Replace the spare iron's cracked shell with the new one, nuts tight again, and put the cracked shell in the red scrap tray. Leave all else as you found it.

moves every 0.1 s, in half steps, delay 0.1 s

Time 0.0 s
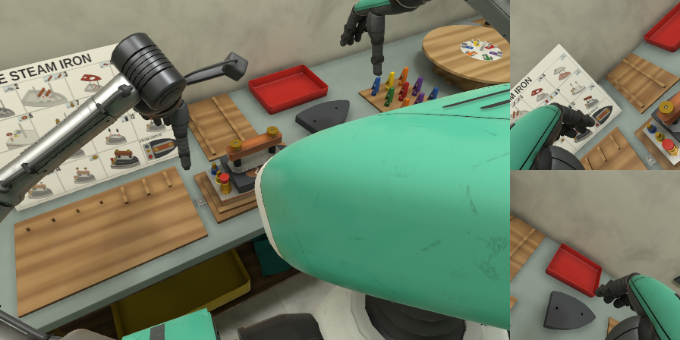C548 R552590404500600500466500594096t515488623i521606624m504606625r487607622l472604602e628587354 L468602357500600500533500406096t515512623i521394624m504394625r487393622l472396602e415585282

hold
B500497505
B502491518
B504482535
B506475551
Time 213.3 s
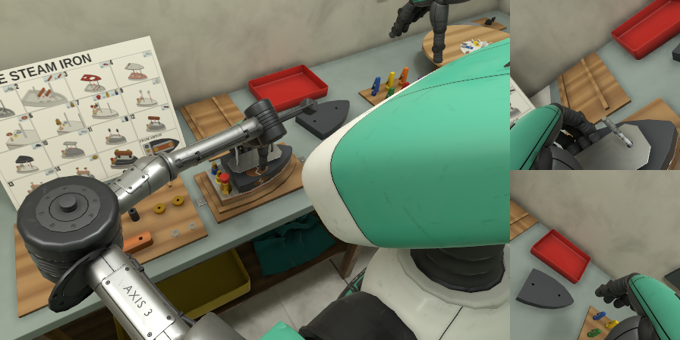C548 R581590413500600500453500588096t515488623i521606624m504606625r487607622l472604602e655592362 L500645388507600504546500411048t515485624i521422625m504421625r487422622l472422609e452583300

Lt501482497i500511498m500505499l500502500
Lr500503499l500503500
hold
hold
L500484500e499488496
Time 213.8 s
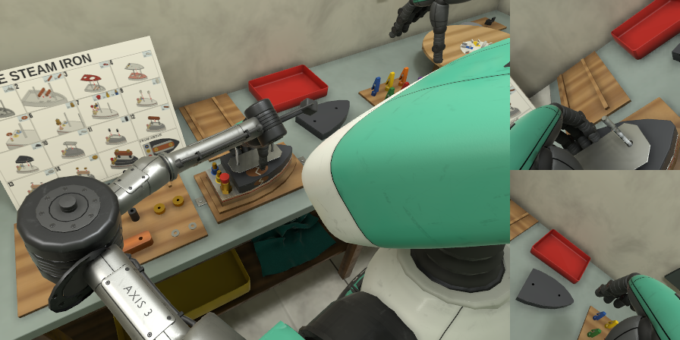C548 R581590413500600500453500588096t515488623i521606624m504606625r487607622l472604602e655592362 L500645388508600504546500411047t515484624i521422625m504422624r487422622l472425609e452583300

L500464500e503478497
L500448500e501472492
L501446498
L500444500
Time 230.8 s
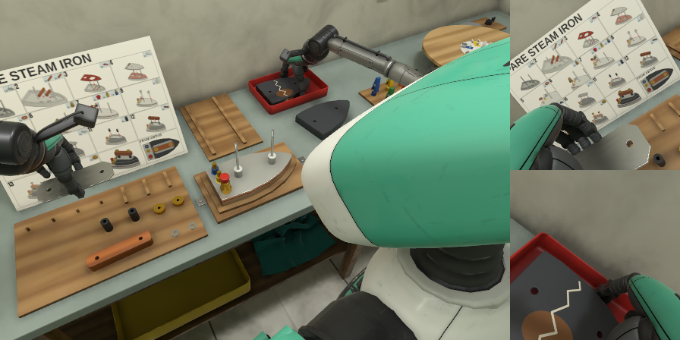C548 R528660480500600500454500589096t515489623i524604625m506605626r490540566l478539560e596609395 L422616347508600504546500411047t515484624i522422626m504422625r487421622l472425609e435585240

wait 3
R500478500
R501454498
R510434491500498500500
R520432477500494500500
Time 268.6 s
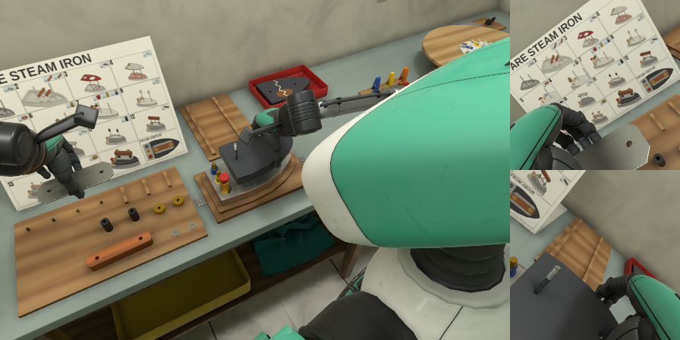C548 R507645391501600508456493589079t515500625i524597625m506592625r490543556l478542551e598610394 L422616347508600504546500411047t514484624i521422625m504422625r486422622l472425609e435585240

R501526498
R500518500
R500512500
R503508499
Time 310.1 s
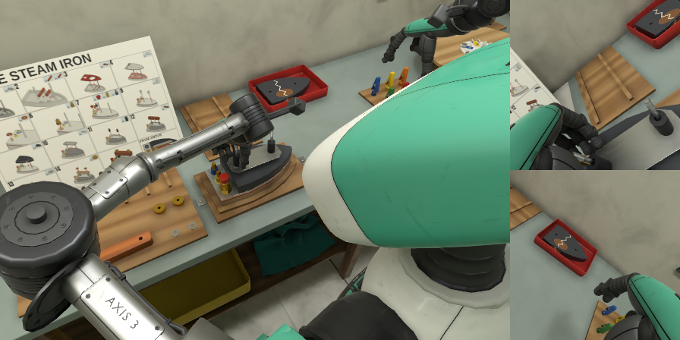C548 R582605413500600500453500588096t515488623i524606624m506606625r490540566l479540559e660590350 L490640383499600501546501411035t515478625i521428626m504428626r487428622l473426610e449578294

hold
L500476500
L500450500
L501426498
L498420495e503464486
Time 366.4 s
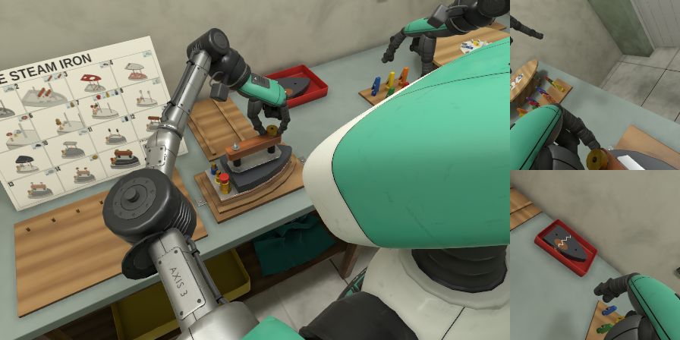C548 R582605413500600500453500588096t515488623i524606624m506606625r490540566l479539559e660589350 L509628392505600500400505495012t515471624i515431625m507455563r490457556l478458551e467595314

Li500497500m500501506r500501503l500501503
Lt500504500i500499500m499500507r500502507l501502505
Lm499500506r500500505l501501503
Lm500500505r500501503l501502504
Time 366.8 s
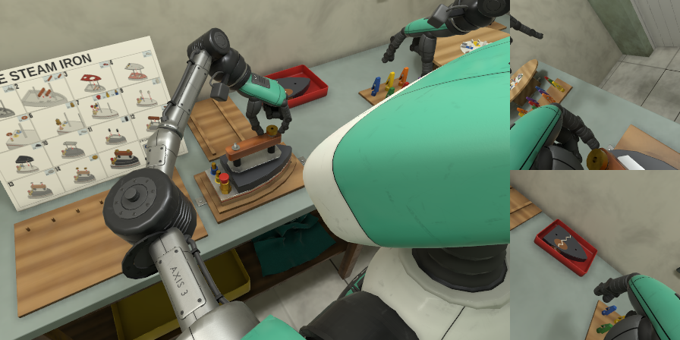C548 R582605413500600500453500588096t515488623i524606624m506606625r490540566l479539559e661589350 L509628392505600500400505495018t515476624i515429625m506456570r490459562l478460555e467595314

Lm500501504r500500502
Lm500500502r500500502l501501503
Lm500500502r500500502
Lt500501500r500500502
L502498501500482500500m500500501l500500501
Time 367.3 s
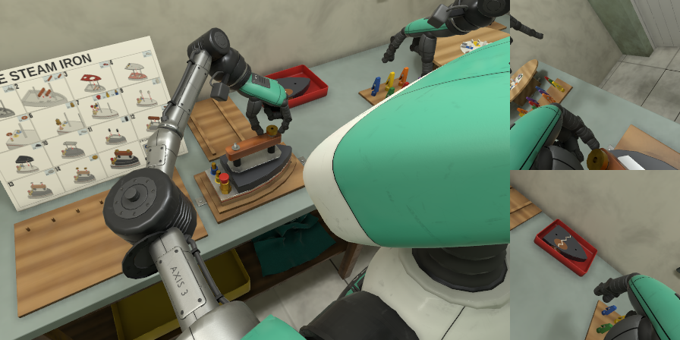C548 R582605413500600500453500588096t515488623i524606624m506606625r490540566l479539559e661589350 L509628392505600500400505495018t515476624i515429625m506457574r490459565l479461559e467595314

L503496503501438503500r500501501e441498456
L503494503501402503500
L503494499503392499500r500500501
L503496497501398496500e447458444
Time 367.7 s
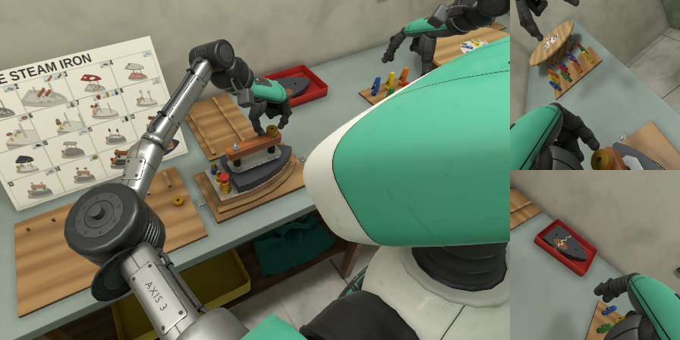C548 R582605413500600500453500588096t515488623i524606624m506606625r490540566l479539559e661589350 L509628393503600503419504442019t515477624i515429625m506457574r490460566l479461560e454593304

L503498499501402498500
L502498501502404501500
L503498499502404501500e505462498
L501500498501398498500e517496519
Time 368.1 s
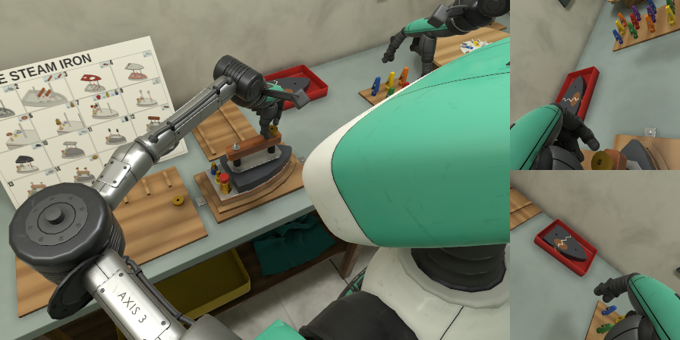C548 R582605413500600500453500588096t515488623i524606624m506606625r490540566l479539559e660590350 L509628393500600504474504404019t515477624i515429625m506457574r490460566l479461560e451583299

L500500500501390498500
L500500500500382500500
L502496501499378502500
L502498501499376502500
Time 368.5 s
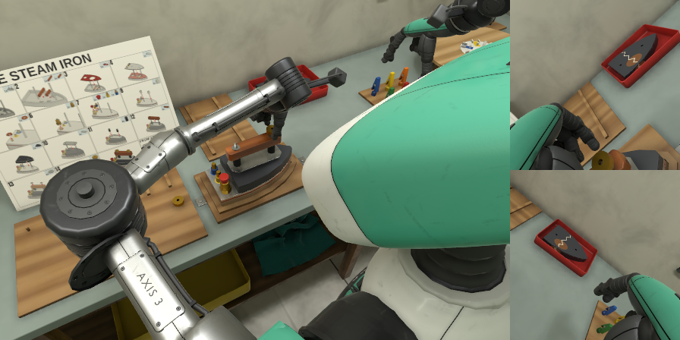C548 R582605413500600500453500588096t515488623i524606624m506606625r490540566l479539559e660590350 L509628393499600504552504415019t515477624i515429625m506457574r490460566l479461560e461580309

L501500498499376502500e610484568
L501500498497376503500
L501498498497384503500
L504502495497424501500
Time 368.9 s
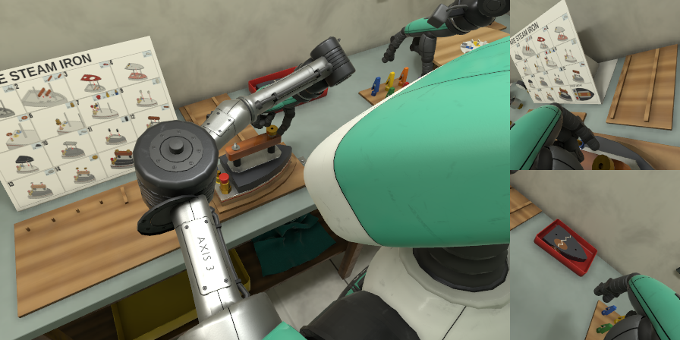C548 R582606413500600500453500588096t515488623i524606624m506606625r490540566l479539559e661589350 L509627393495600501599505484019t515477624i515429625m506457574r490460566l479461560e483580321

hold
hold
hold
Lt500499500i499502500
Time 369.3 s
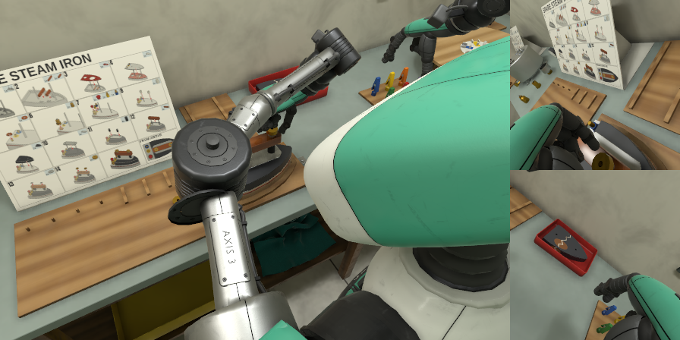C548 R582605413500600500453500588096t515488623i524606624m506606625r490540566l479539559e661589350 L509627392495600500600505497019t515477624i515429625m506457574r490460566l479461560e487581322

L502500501t500493500i499507500
L502500501t500500501i500501500
Lt501494499i501506499m500500499r500500499l500499499
Lt500502500i500504500m500499500r500501500l500499500
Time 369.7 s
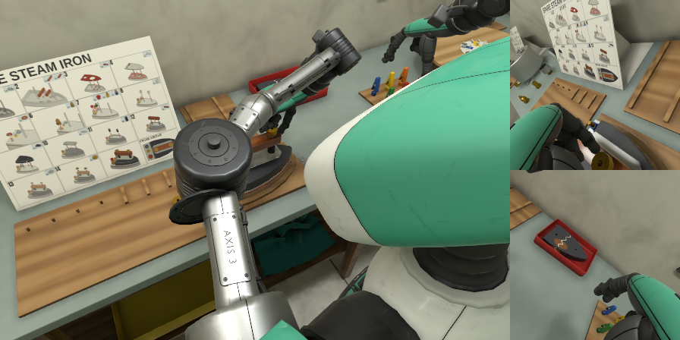C548 R582605413500600500453500588096t515488623i524606624m506606625r490540566l479539559e661589350 L509627393495600500600505497015t515474624i515433625m506457574r490460566l479461559e488582322

Li500504500m499500500r500501500
Li500503501m500500501r500500501l500500501
L501500498500502500500t500497500i500503500r500499500l500501500
L500500500500538500500t501489498i501509497m500500498r500499498l500500498e463486485
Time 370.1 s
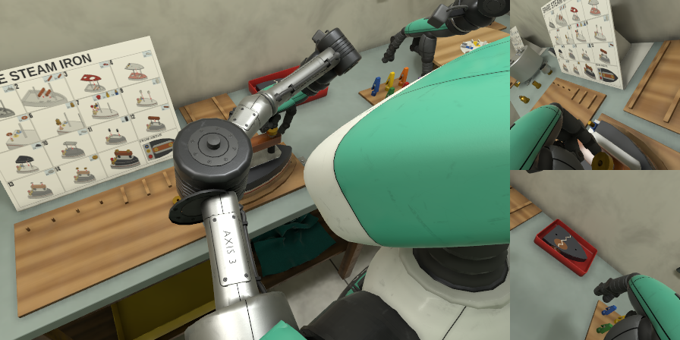C548 R582606413500600500453500588096t515488623i524606624m506606625r490540566l479539559e661589350 L509628392495600500600505494012t515474624i515437626m506457574r490460566l478461560e487582322

L497498501500586500500t501483496i502515495m500500497r500500497l501500497
L498498499500614500500t502484495i503515494m500500497r500500497e394474446
L498496499501622498500t502483496i503515495m500500497r500500497l501499497
L500498500500622500500m500500497r500500497
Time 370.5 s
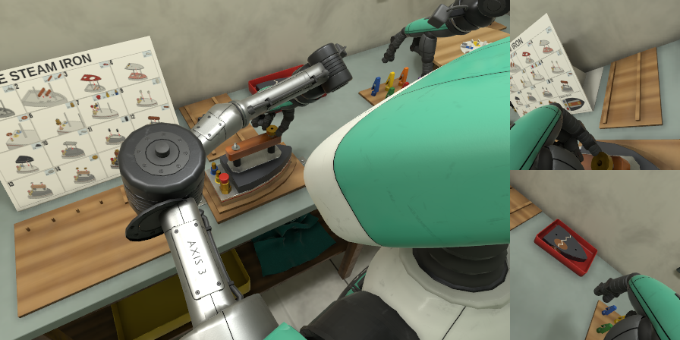C548 R582605413500600500453500588096t515488623i524606624m506606625r490540566l479539559e661589350 L509628393496600503573505432010t516472624i516438625m506456571r490460563l479460557e469578313

L500498500500622500500m500500497r500500497l500500498e407520432
L500498500501618498500m500500497r500500497l500500498
L500498500501614498500e442528448
L500498500501606498500i502517494m500500497r500499497l500499498
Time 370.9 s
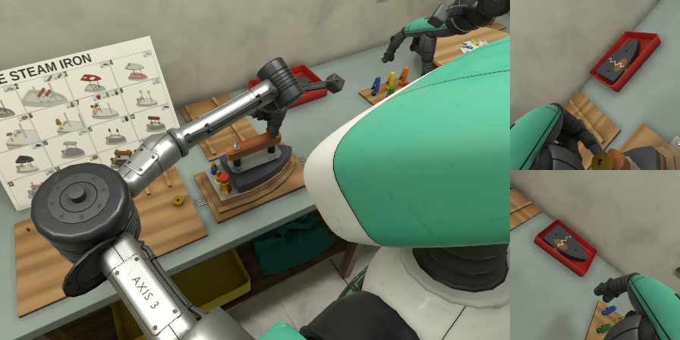C548 R582606413500600500453500588096t515488623i524606624m506606625r490540566l479539559e661589350 L509628393499600504498504400009t516470624i516437625m506456568r490460560l479460554e453582301

L500498500501600498500e480538485
L500498500501596498500i502517494m500500497r500499498l500499498
L500500500501598498500
L500500500499600497500m500499498r499499499e531540538
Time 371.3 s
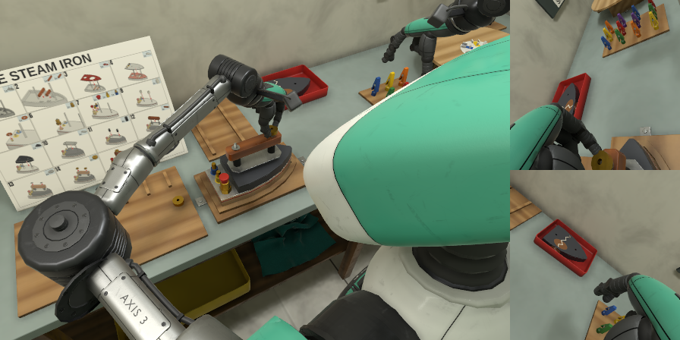C548 R582605413500600500453500588096t515488623i524606624m506606625r490540566l479539559e661589350 L509628393501600504434504425009t516470624i516437625m506456564r490459557l478459552e452591301

L502500501499604497500
L502500501499608497500
L503500499499596497500t500492498i501511497
L503500499501556498500t500499500i500502500
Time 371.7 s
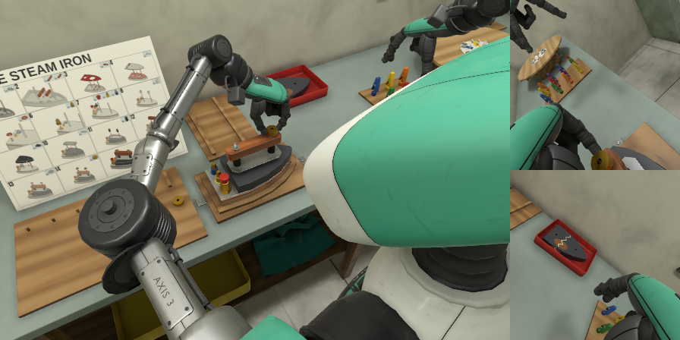C548 R582606413500600500453500588096t515488623i524606624m506606625r490540566l479539559e661589350 L510628393505600501401505487010t516470624i515437625m506455563r490458557l478459551e465595313

L501500498500520500500t500501500i500499500
L499500497i500498500
Lt500501500i500498500
Lt500502500i500498500
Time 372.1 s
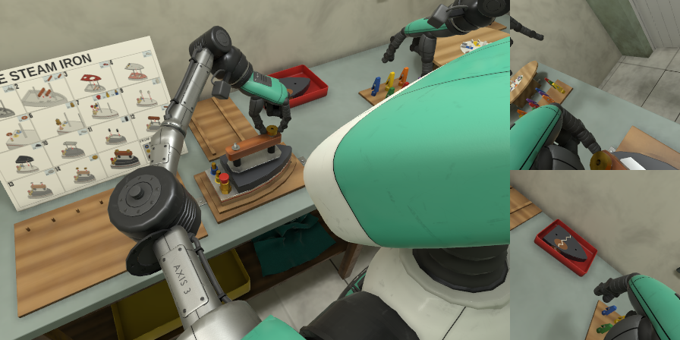C548 R582605413500600500453500588096t515488623i524606624m506606625r490540566l479539559e661589350 L510628393505600500400505496013t516473624i515434626m506455563r490458557l478459551e468595315

Lt500505500i500495500m500500502r500500502l500501501
Lm500503504l501503503
Lt500503500i500497500m500502508r500501506l501502505
Lm500501507r500501504l500500504
L500500500500482500500m500499506r500500502l500500503e477496486
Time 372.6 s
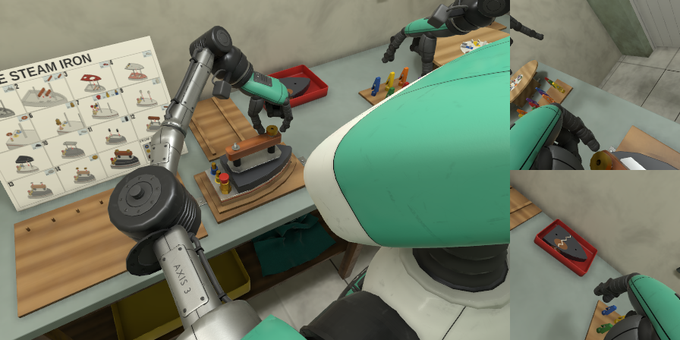C548 R582605413500600500453500588096t515488623i524606624m506606625r490540566l479539559e661589350 L510628393505600500400505495018t515477624i515429626m506458569r490459561l479461555e468595315

L500500500499442502500m500500502r500500502
L496498499502408501500m500500502l501500502
L497498497503396499500m500499502r500500502e422482431
L499498496503398499500r500500502l500500502
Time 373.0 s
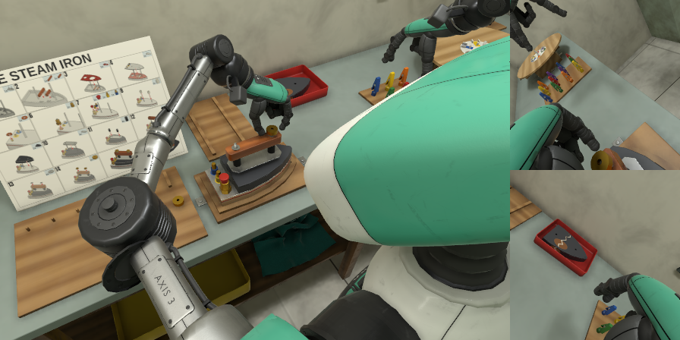C548 R582606413500600500453500588096t515488623i524606624m506606625r490540566l479539559e661589350 L509628393503600502412504453019t515477624i515429626m507457573r490459563l479461558e455593304

L503498497501402498500
L503496499503404499500l500500501
L503498499501404498500r500501501
L501498498500398500500e518482517
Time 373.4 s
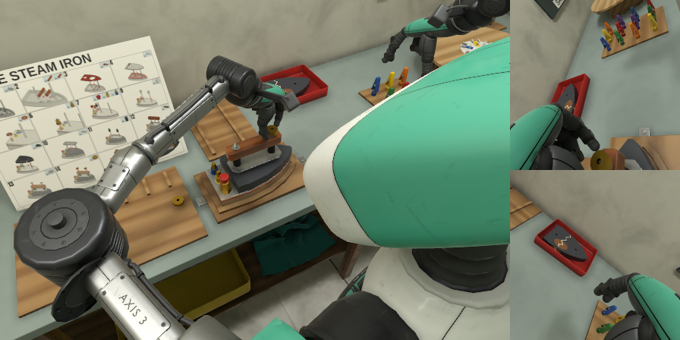C548 R582605413500600500453500588096t515488623i524606624m506606625r490540566l479539559e661589350 L509628393501600504471505404019t515477624i515429626m507456575r490459565l478461559e451582298

L500498500500392500500
L501498503502384501500
L501498503500380500500
L502498501499376502500
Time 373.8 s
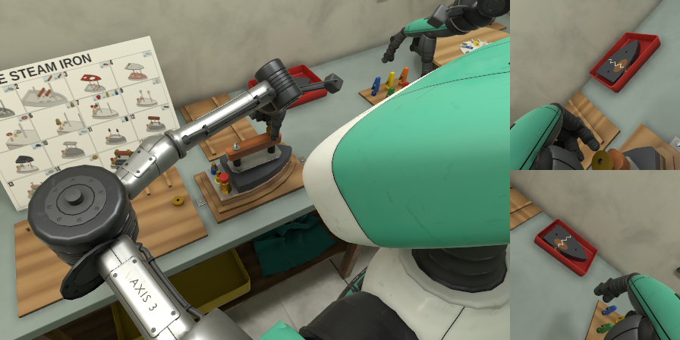C548 R582605413500600500453500588096t515488623i524606624m506606625r490540566l479539559e661589350 L509628393499600504548505413020t515477624i515429626m507456575r490460566l478461559e461580308

L501500498497376501500t500498500i500503500e607494571
L501500496497376501500t500495500i500506500
L503500497497378501500
L504500495497416503500t499498500i500506500
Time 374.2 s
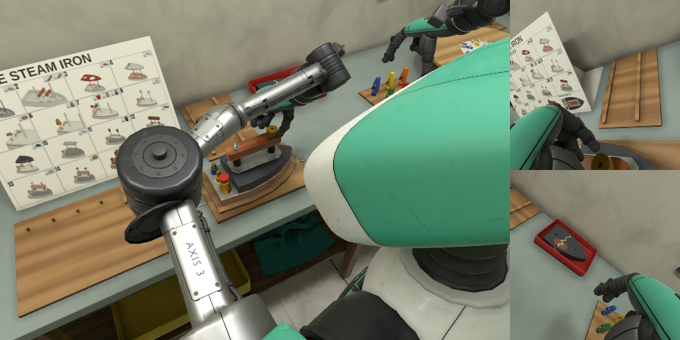C548 R582605413500600500453500588096t515488623i524606624m506606625r490540566l479539559e661589350 L509628393496600502595504471016t515475625i515433626m507456575r490460566l478461559e482581320

L503502497497462503500t500497499i500503499
Lt501491498i501508498m500500498r500500499l501500499
Lt501485496i502514495m500500497r500500497l501500497
L501500498500504500500t502482495i503516494
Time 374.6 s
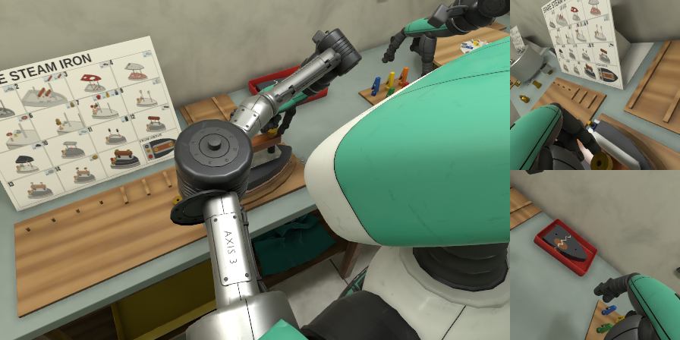C548 R582605413500600500453500588096t515488623i524606624m506606625r490540566l479539559e661589350 L509628393494600500600506497011t515473624i515437625m507456574r490460565l479461559e488582323

L500498500500540500500i502515495m500500497r500500497e459486484
L497498501501586498500m500500497r500500497l501500498
L496498499500614500500i502516495m500500497l501499498e390478445
L496498499500622500500m500500497r500500497l500499498
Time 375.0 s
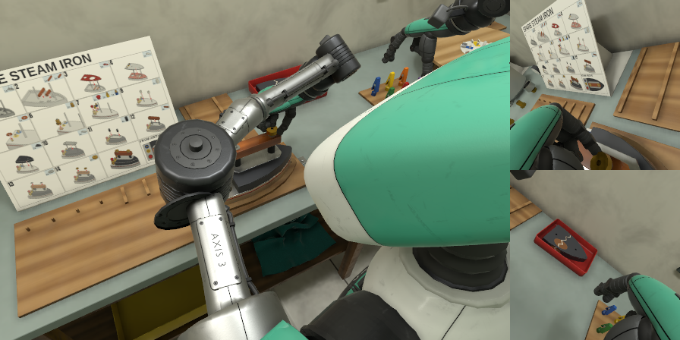C548 R582606413500600500453500588096t515488623i524606624m506606625r490540566l479539559e661589350 L509628393495600502591505459010t515472624i515438625m507456570r490460562l479461556e474579316

L498498499500622500500m500500497r500499497l500500498e398504433
L500498500500622500500
L500498500500618500500m500500497r500499497l500499498e424528438
L500500500501614498500e444526449
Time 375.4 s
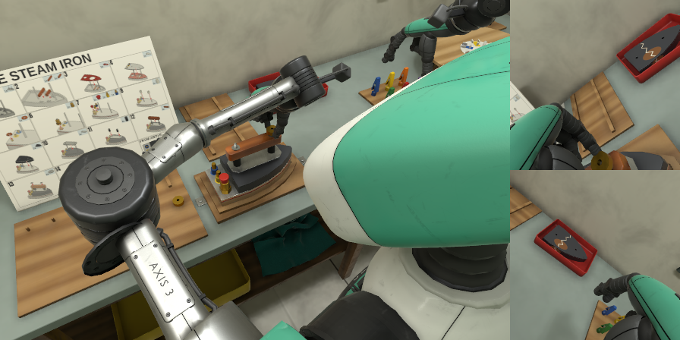C548 R582606413500600500453500588096t515488623i524606624m506606625r490540566l479539559e661589350 L509628393497600504528505404010t516472624i515437625m507456567r490459559l479460553e456582304

L500500500501608498500t500484496m500500497r500499498l500499498
L500498500501602498500
L500500500501598498500
L497500501499600497500i503517494m500499499r499498499l500499499
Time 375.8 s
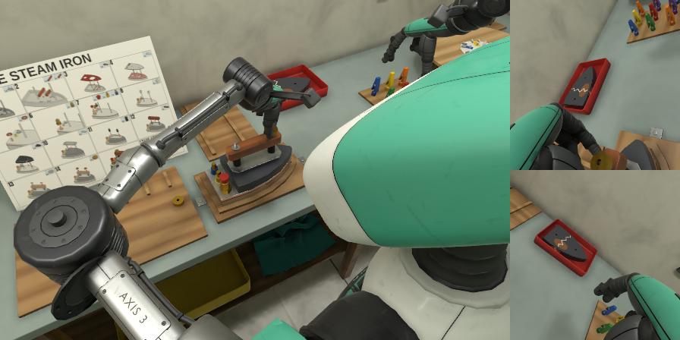C548 R582606413500600500453500588096t515488623i524606624m506606625r490540566l479539559e661589350 L509628393501600505455504411010t515471624i515437625m507456564r490459556l478459551e451590300

L497500501499602497500
L500502500499606497500e556528558
L500502500499608497500e579500572
L502500501499592497500t500492498i501510497
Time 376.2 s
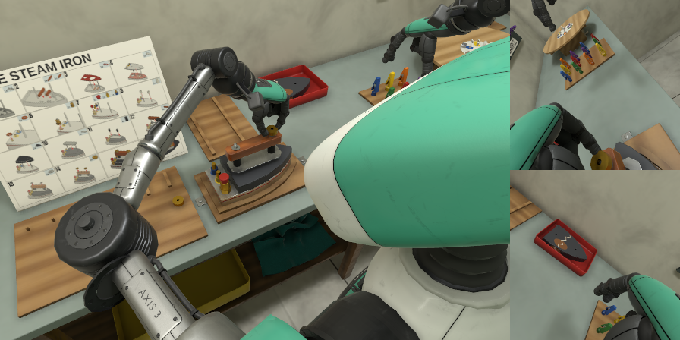C548 R582605413500600500453500588096t515488623i524606624m506606625r490540566l479539559e661589350 L510628393504600502407505464010t515471624i515437625m507455563r490457556l478458551e461596310

L503500499501552498500t500499500i500501500
Lt500501500i500499500
Lt500501500i500498500
Lt500501500i500498500
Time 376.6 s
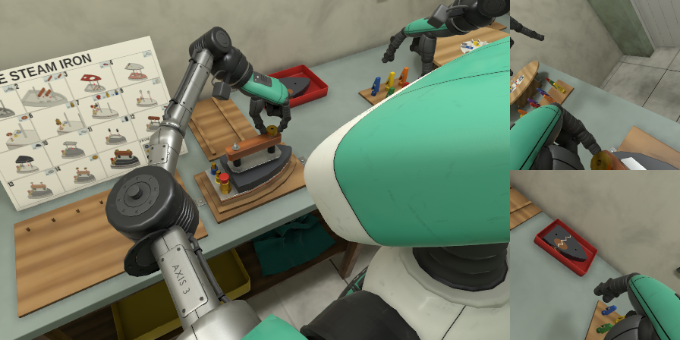C548 R582605413500600500453500588096t515488623i524606624m506606625r490540566l479539559e660589350 L510628393506600501400506496013t515473625i515435625m507455563r490457556l478458551e468595315

Lt500502500i500498500
L500500500t500504500i500495500m500500502r500501502l501502502
Lm500501506r500502506l500501503
Lt500502500r500501504l501502506
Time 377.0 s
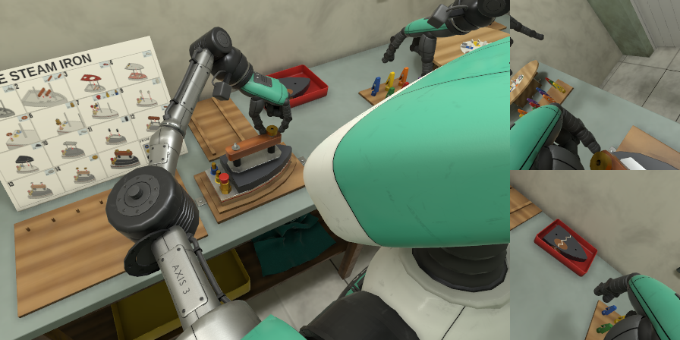C548 R582605413500600500453500588096t515488623i524606624m506606625r490540566l479539559e661589350 L510628393506600501400506495018t515476625i515431625m507455564r490458557l478459552e468595315

Lm499500506r501503504l500501503
L500498500499480502500m499500506r501502504l501502503
L497498501499438502500m500501504l501501503
L496498499500404500500m500501503r500500502e415492433
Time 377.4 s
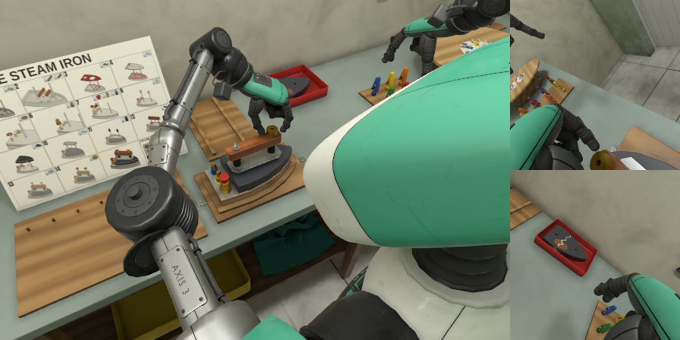C548 R582606413500600500453500588096t515488623i524606624m506606625r490540566l479539559e661589350 L510628393504600501401505485019t515477625i515429625m506456572r491461563l478461556e463595311

L498498495503396499500r500500502
L501496496503400499500m500500501l500500501
L503498499503402499500r500499501l500500501e469444460
L502498501501404498500r499499501
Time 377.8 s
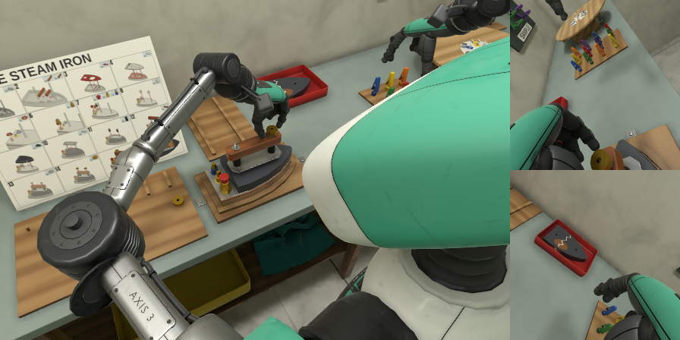C548 R582605413500600500453500588096t515488623i524606624m506606625r490540566l479539559e661589350 L509628393502600504435504424019t515477625i515429625m506457574r491461565l479461559e451588300

L501498498501404498500e504454495
L501498498500398500500e517492519
L500498500500390500500
L502498501500384500500
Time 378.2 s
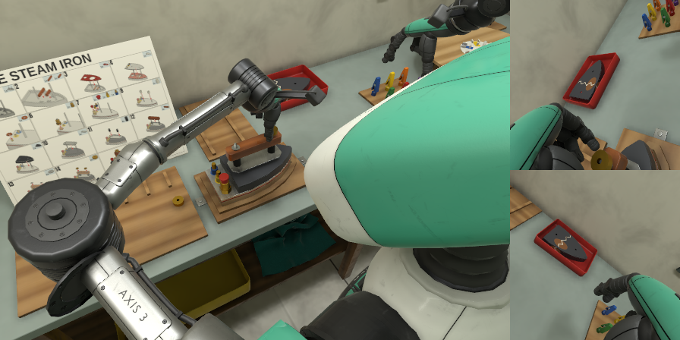C548 R582605413500600500453500588096t515488623i524606624m506606625r490540566l479539559e661589350 L509628392500600505500505400019t515477625i515429625m507457574r490460566l479461559e454583302

L502498501500380500500
L502500501499376502500e595480569
L501500498499374502500t500497500i500502500
L501498498497376501500t500494500i500505500
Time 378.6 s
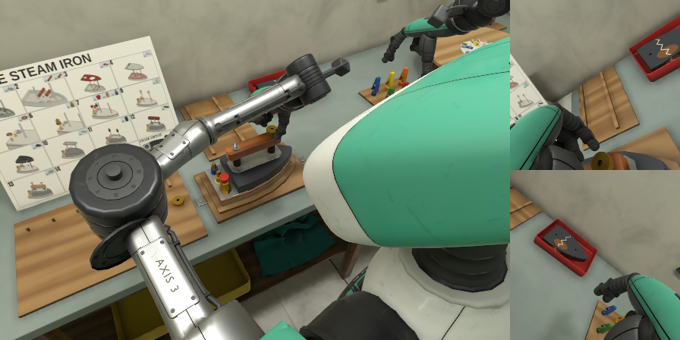C548 R582605413500600500453500588096t515488623i524606624m506606625r490540566l479539559e660589350 L509628393497600504582505443018t515477625i515429625m507457574r490460566l479461559e471579315

L503500497497382501500
L506502496497420501500t500499500i500505500
L504502495497464501500t502500500i500505500
L499500497t501498500i500503500
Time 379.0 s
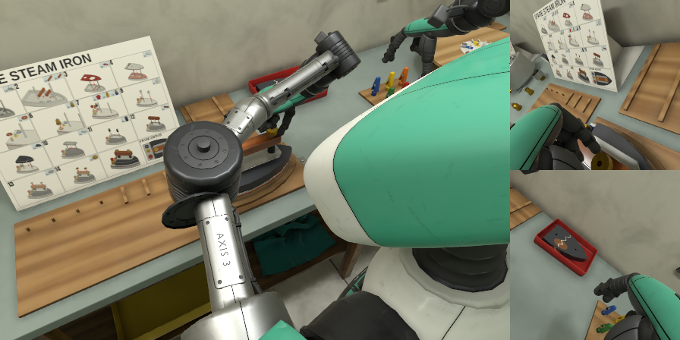C548 R582606413500600500453500588096t515488623i524606624m506606625r490540566l479539559e661589350 L509628393495600501600505496013t514474625i515434626m507457574r490460566l479461559e487583322

Lt501492498i501506498r500500499
L501500498498506499500t501488497i501508497m500500497r500500497l501500498e500490500
L500500500498544499500t501490498i501505498
L497498501500590500500t501491498i501507498m500500497r500500497l501500497
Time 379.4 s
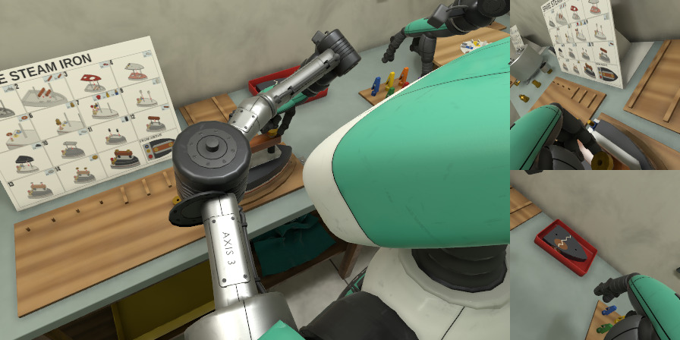C548 R582605413500600500453500588096t515488623i524606624m506606625r490540566l479539559e661589350 L509628393495600500599505486011t515472624i515436625m507457572r490460564l479461558e484581321

L496498501500616500500t501491498i501509498m500500497r500500497l501500497e391486448
L496498501500622500500t501488497i501511497m500500497
L499498502500624500500t501486497i502511497m500500497r500500497l500500498e397502431
L500498500501624498500t501484496i502512496m500500497r500499497l500500498
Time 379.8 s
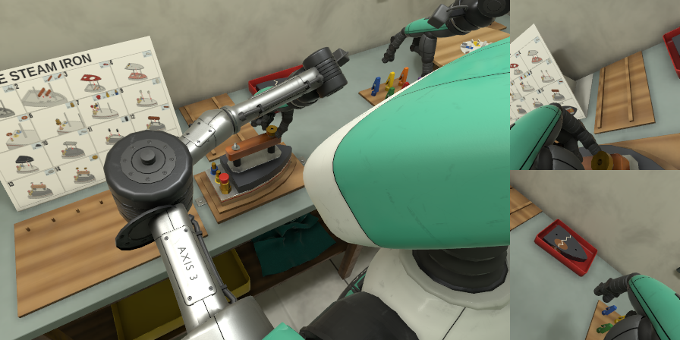C548 R582605413500600500453500588096t515488623i524606624m506606625r490540566l479539559e661589350 L509628393496600503555505417011t515472625i515437625m507456568r490460561l479461555e463580310

L500498500501618498500t501483495i502514495m500500497l500500498
L500500500501612498500t501482495i502516495m500500497r500499498l500499498e447528452
L502500501503606499500t501483495m500500497r500499498
L502498501501602498500t501484495m500499498
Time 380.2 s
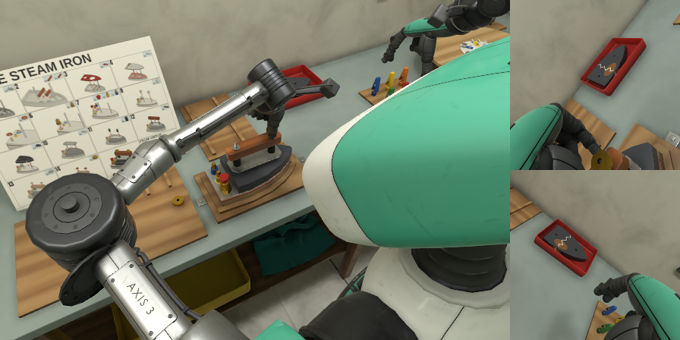C548 R581605413500600500453500588096t515488623i524606624m506606625r490540566l479539559e661589350 L509628393499600504488504401009t515470624i515436625m507456565r490459558l479461553e451585300

L502500501501600498500
L502500501501602498500i503518494m500499499r500499499l500499499
L502500501501602498500
L503500499499606497500e558522558
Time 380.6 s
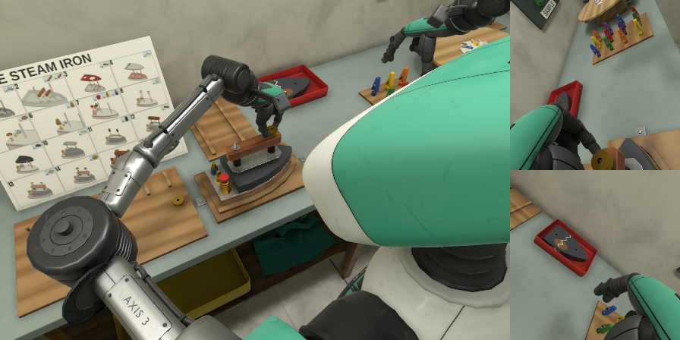C548 R582605413500600500453500588096t515488623i524606624m506606625r490540566l479539559e661589350 L509628393503600504426505433009t514470624i515436625m507455563r490458557l478460552e454596304

L503500499500610500500r499499499l500499499
L505500498500590500500t501492498i501509497r500499500l500499500e580486562
L503500497501546498500t501500500i500501500r500501500l500500501
L501500496500514500500t501500500i500498500r500501501l500501501
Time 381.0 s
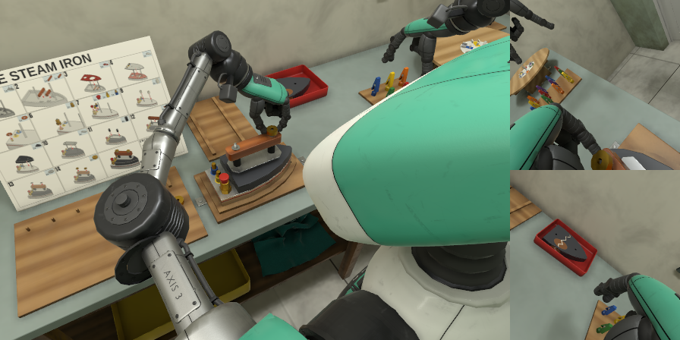C548 R582606414500600500453500588096t515488623i524606624m506606625r490540566l479539559e660590350 L510628393506600500400506493010t513472624i515437625m507455563r490457556l478458551e468595315

Lt501500500i500497501
Lt501501500i500497500
L500500500t501501500i500497500
Lt502503500i500496500m500501504r500500502l501501502
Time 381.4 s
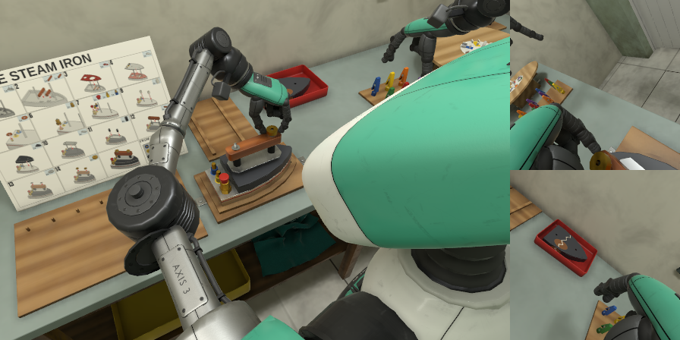C548 R582605413500600500453500588096t515488623i524606624m506606625r490540566l479539559e660590350 L510628393506600500400506496015t513474624i515433626m507455563r490459557l478459552e468595315

Lt502504500m500501506r500502503l501502503
Lr500501506l501501505
Lt500501500m499500506r500501504
L498500499499476502500m499500506l501500503
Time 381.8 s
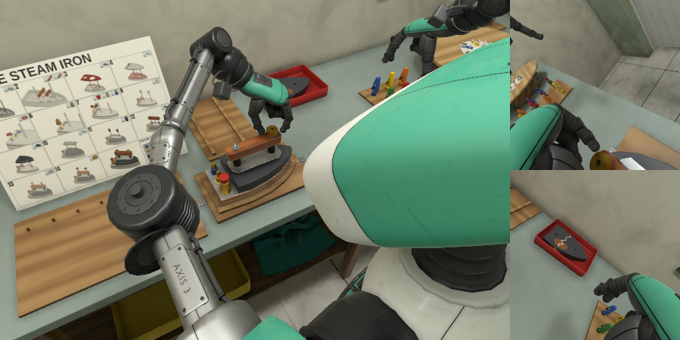C548 R582605413500600500453500588096t515488623i524606624m506606625r490540566l479539559e660590350 L510628393506600500400506496019t515478624i515430626m507456569r490460562l478461556e468595315

L497500501501432503500r500500502
L496498499502402501500r500500502l500500502e414494430
L498496495503396499500r500500502
L501496496503400499500r500500502
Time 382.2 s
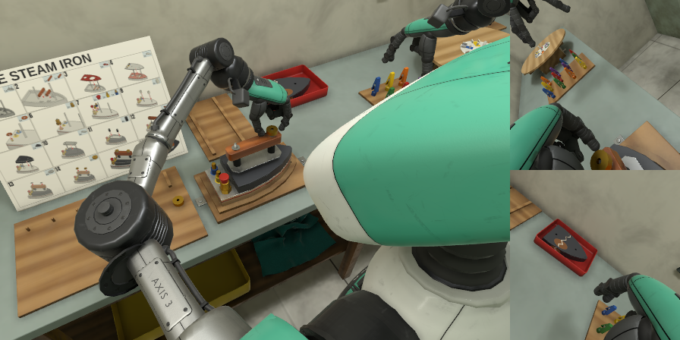C548 R582605413500600500453500588096t515488623i524606624m506606625r490540566l479539559e661589350 L509628393503600502414504449019t515477624i515429626m506456574r490460564l479461558e454593304

L503498499503402499500e469444460
L502496501501404498500
L501498498501404498500e505458498
L501498498500398500500e519492519
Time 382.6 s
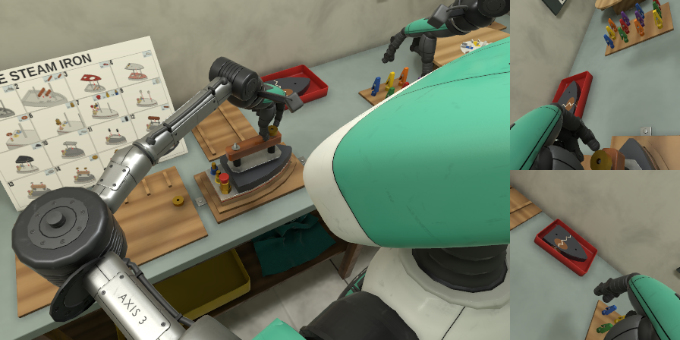C548 R582605413500600500453500588096t515488623i524606624m506606625r490540566l479539559e661589350 L509628393501600504474504403019t515477624i515429626m506456574r490460566l478461559e451583299

L500498500500390500500
L502498501502382501500
L502498501502378501500
L502498501499376502500e598484572
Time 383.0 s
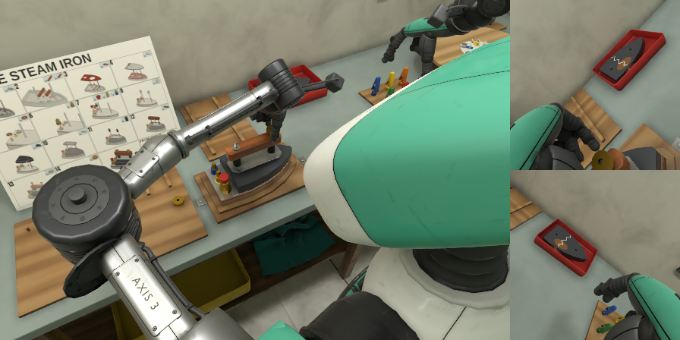C548 R582605413500600500453500588096t515488623i524606624m506606625r490540566l479539559e661589350 L509628393498600505552505415019t515477624i515429626m506456574r490460566l478461559e461581308

L500498500497376501500t500497500i500504500
L503500499497376501500t500494500i500506500
L504500495497384501500i500506500e613516552
L504502495497424501500t501500500i500506500
